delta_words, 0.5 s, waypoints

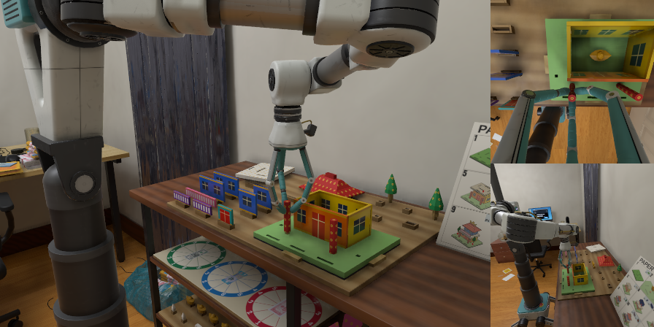R 85 338 853, -1 100 0, 20 0 -98, 11, tips 0 -12 199, 10 6 199, -11 6 199. Base. Camera 432, -1 26 97, 100 4 0

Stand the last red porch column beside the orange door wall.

R down 7 close 1t500499500i501500500m499500500
